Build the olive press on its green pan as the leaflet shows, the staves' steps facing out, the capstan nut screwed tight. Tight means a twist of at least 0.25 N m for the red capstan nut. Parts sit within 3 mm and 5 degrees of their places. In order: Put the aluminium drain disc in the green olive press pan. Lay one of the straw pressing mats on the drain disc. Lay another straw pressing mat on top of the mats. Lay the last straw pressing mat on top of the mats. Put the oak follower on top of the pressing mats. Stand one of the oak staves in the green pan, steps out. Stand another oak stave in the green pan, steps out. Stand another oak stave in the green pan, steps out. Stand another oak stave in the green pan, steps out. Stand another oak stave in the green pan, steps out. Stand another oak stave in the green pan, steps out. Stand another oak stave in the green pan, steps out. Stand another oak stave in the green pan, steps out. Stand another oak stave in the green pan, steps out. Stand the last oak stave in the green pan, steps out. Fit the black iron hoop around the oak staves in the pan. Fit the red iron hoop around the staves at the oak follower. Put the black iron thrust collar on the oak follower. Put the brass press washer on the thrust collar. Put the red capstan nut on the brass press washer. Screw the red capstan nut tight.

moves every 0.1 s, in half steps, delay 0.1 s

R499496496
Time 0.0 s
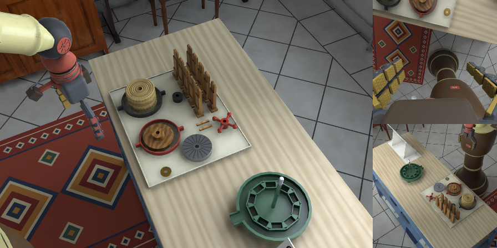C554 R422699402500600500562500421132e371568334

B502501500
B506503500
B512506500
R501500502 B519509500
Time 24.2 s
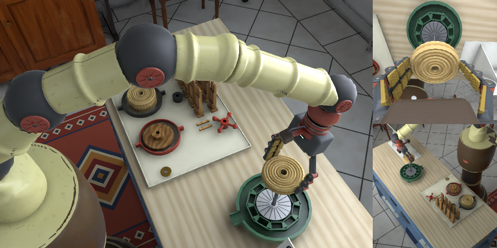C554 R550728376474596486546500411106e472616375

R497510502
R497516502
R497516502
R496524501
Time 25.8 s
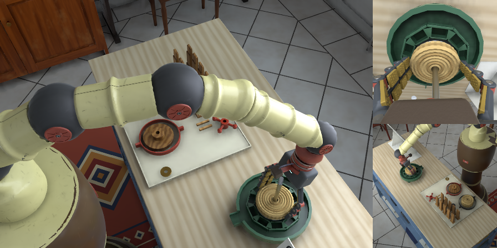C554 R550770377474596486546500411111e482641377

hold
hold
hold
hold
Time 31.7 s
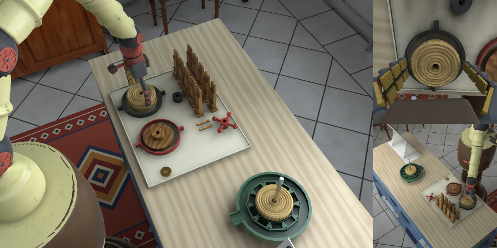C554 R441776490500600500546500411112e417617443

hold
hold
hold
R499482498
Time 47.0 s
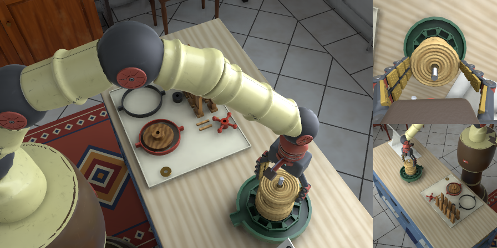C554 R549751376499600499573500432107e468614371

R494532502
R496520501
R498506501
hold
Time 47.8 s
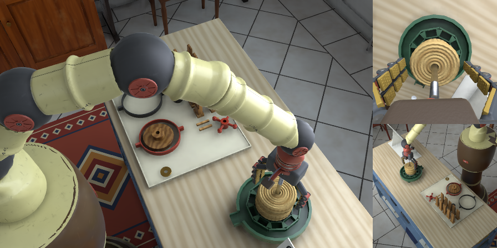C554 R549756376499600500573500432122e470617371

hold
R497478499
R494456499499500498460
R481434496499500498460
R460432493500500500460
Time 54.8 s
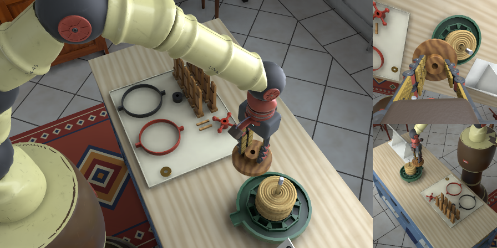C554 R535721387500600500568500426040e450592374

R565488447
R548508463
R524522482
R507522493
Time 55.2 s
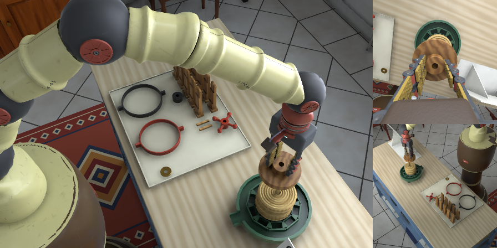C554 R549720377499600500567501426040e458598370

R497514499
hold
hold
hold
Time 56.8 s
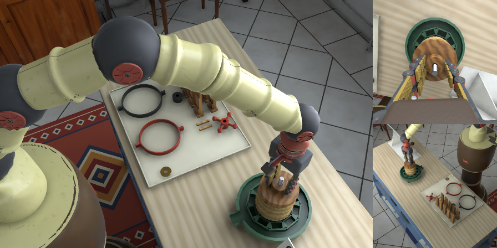C554 R549744376500600499567500426040e466610371

R497506502
hold
hold
hold
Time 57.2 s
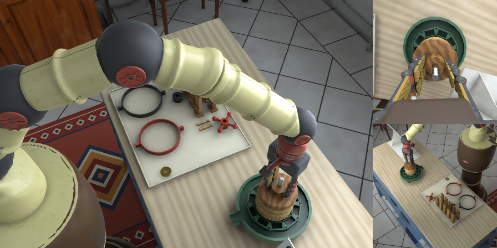C554 R549746376500600499567499426051e466610371

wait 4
R496496501
hold
hold
hold
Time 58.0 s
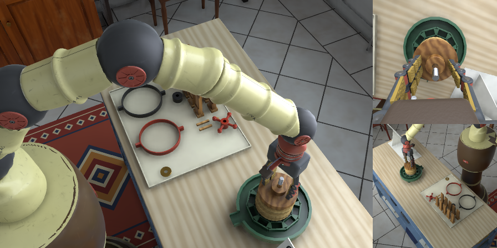C554 R549746376500600499567499426060e466610371

R497478499
R498458501500500500462
R504446514500498500500
R511452531500492500500
R526466557500484500500
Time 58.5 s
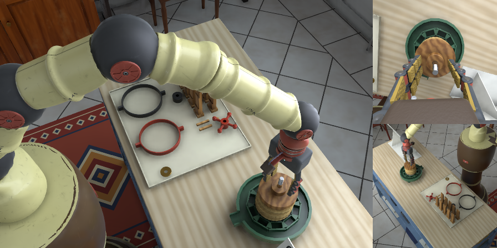C554 R550737379500600499568499427053e464607372

R535482578500474500500
R523496595500468500500
R503500606500466500500
R477502609500464500500
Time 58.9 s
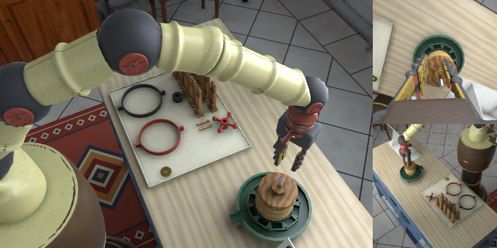C554 R555736397500600499582500443022e466611382

R461502608502464499500
R450500605502464499500
R445504602502464499500
R442504601500464500500
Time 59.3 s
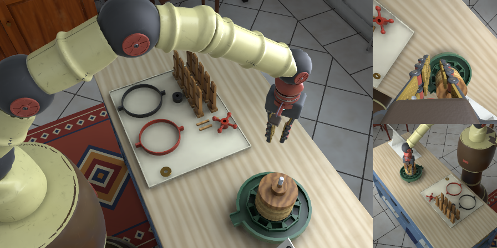C554 R546737419500600499594499466022e462610393

R441504599500464500500
R437504600501462502500
R435504597503464501500
R433502595503464501500
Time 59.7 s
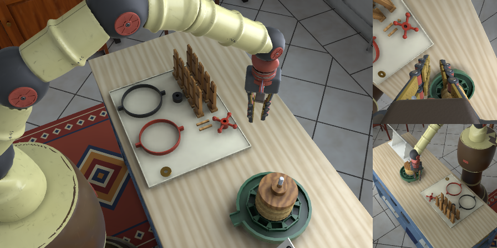C554 R534738440501600499600499492022e456608403

R433502595500464500500
R435504597500464500500
R435504597501464502500
R433506595501464502500
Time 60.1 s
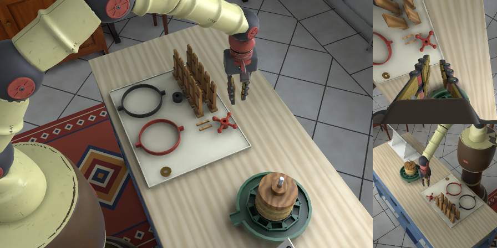C554 R521739460501600499598500518022e450609413

R435508594503464501500
R443512584502470499500
R452516568500480500500
R468520543501490502500
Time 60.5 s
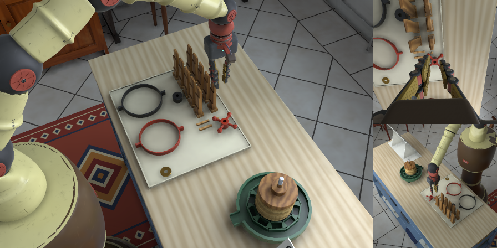C554 R511741476501600499593499537022e444611423

R484522520
R496514505
hold
R496498501
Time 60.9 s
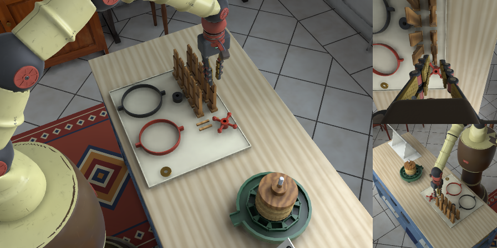C554 R508745480500600500592500540022e445613425

hold
hold
hold
R500500500
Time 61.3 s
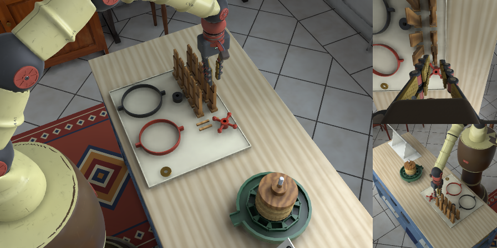C554 R508745480500600500592500539022e445613425

hold
hold
hold
R497510499
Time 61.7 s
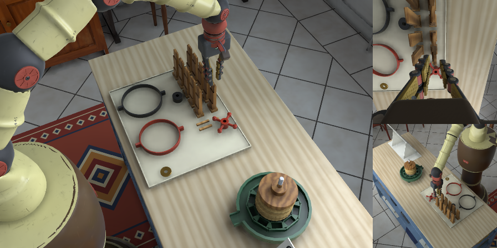C554 R508745480500600500592500539022e445614425

R497522499
R497534499
R498534501499500498478
R498528501
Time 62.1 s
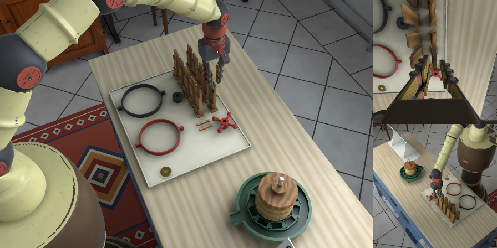C554 R508752480500600499592500539022e446617426

R497518502
R497508499502500499500
hold
hold
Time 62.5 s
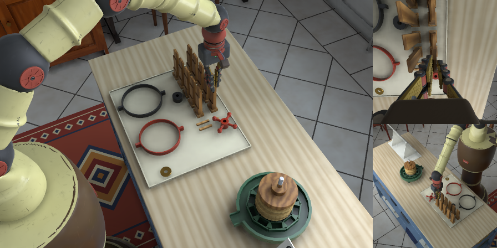C554 R508754480501600500592500539009e447619427

hold
R497498502
hold
hold
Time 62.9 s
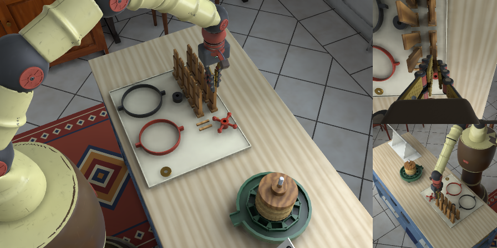C554 R508754480501600500592500539008e447619427

hold
R497482499
R501466497500502500500
R517452482500514500500
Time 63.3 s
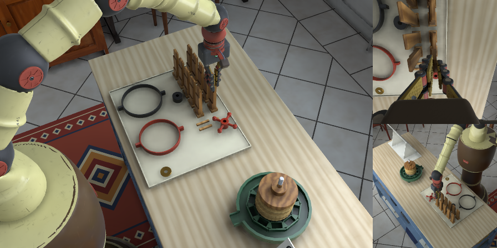C554 R509750479501600500592499538008e446617426

R533454463500528500500
R550460450500550500500
R559472441500566500500
R564478438500576500500
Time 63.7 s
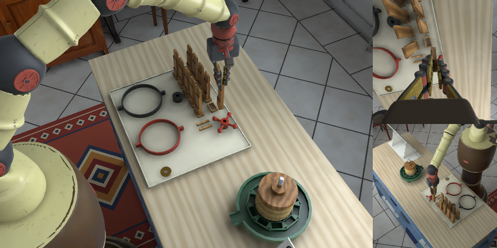C554 R518743470500600500600499507008e449613419

R566480437500578500500
R565482435499578498500
R564486433497578499500
R563484432499578498500
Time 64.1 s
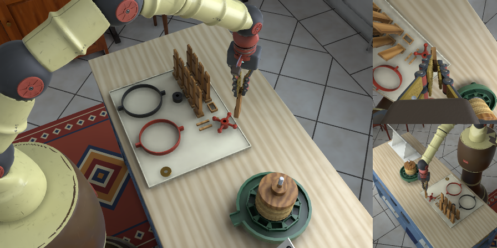C554 R534740455500600500585500447008e456614412

R559484430500578500500
R554484426500578500500
R549486422499578498500
R547484418499580498500
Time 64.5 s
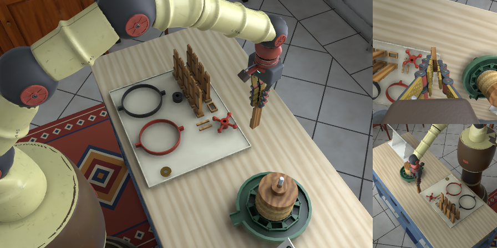C554 R545738441500600500549500413008e462615404

R544484418499580498500
R539484414500578500500
R533486413500578500500
R528484412499578498500
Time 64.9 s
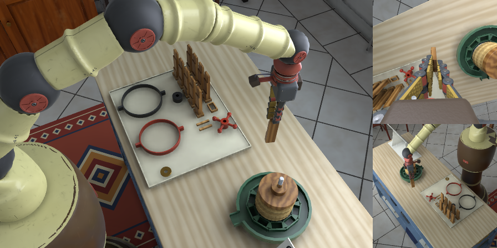C554 R554735423500600500494500400008e466615394

R524484410497578499500
R518484408499578498500
R517488407500578500500
R517492407500578500500
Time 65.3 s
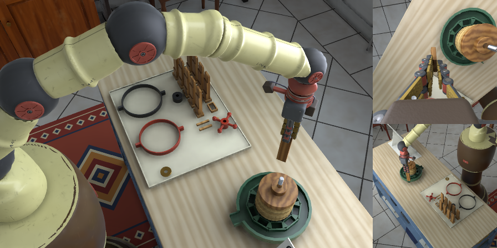C554 R559732402500600500436500423008e467613384

R518498408498578501500
R517504417497572499500
R512512427499560498500
R507520445499542498500
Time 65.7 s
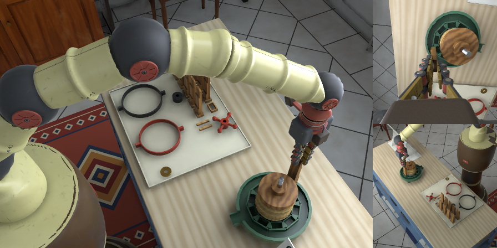C554 R563734387500600500409500458008e470615376

R503526462500524500500
R502528482500512500500
R500526493
R497516499
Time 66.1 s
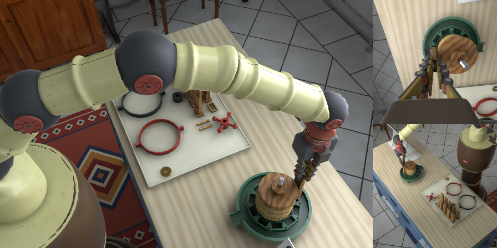C554 R564740381499600500405499469008e472618373

Re511506495
hold
hold
R493498500
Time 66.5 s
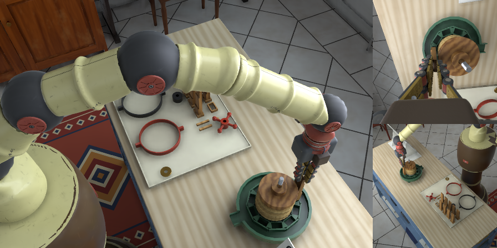C554 R564741381500600500405500469008e472618373

R493500500
R494500499
hold
hold
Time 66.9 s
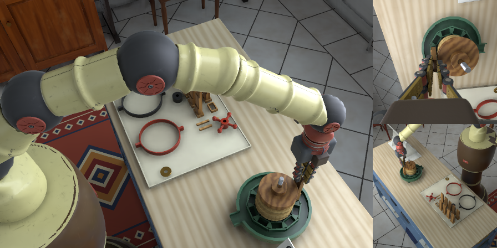C554 R563741381500600500405500469008e472618373

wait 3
R496496501
hold
R496496501
hold
hold
R496502501
R493506500
R493514500
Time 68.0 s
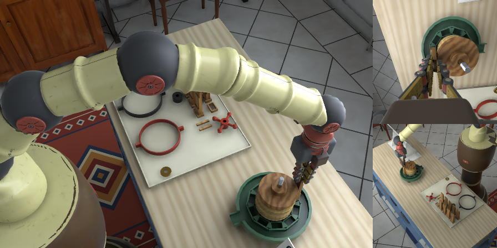C554 R563742381500600500405500469008e472618373

R494518499500500500514
R496526501
R496532501
R493534500
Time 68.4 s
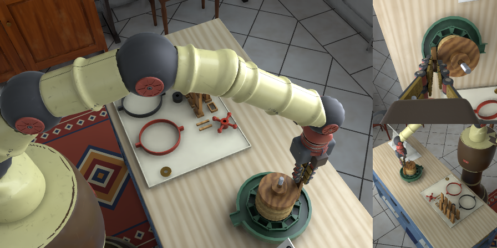C554 R563743381500600500405500469010e474620373

hold
hold
R490504499
hold
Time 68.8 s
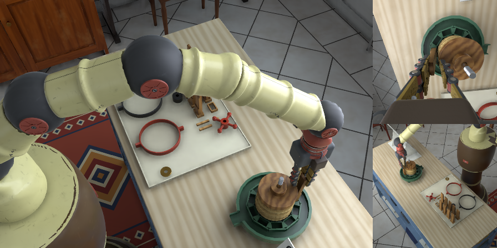C554 R563746381500600500405500469022e474620373

hold
hold
R493494500
R493484500499500503478
